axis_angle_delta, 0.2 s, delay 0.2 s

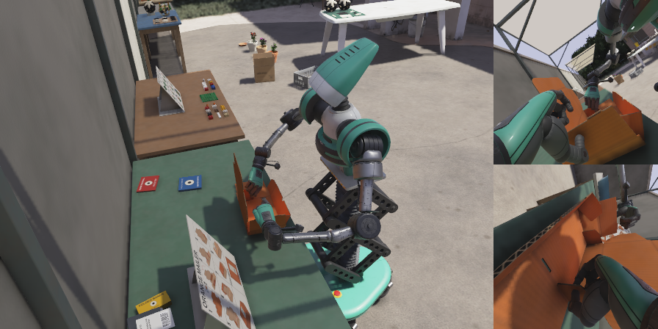R 442 -116 32, 60 -1 -80, 5 100 2, 0, tips 16 34 107, 20 48 106, 6 45 63, -10 43 56, -22 42 50. L 437 164 129, -3 -71 -70, 1 70 -71, 30, tips 16 -16 107, 16 -78 107, 6 -44 74, -10 -40 66, -21 -39 60. Base. Camera 721 1332 1122, -16 -83 -53, -97 24 -8

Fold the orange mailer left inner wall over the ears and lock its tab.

right position: -0.1 0.0 -1.0; rotation: -0.30 0.94 0.16 0.7; thumb: 0.4 1.6 -1.1; index: 0.4 -1.8 -1.5; ring: 0.0 0.0 0.0; little: 0.0 0.0 0.0
left position: -2.8 8.4 -2.5; rotation: 0.08 0.72 0.69 11.9; gripper: 3.0; thumb: 0.0 0.1 0.0; middle: 0.1 0.0 0.0; ring: 0.0 0.0 0.0; little: 0.0 0.1 0.0
base: 0.0 0.0 0.0
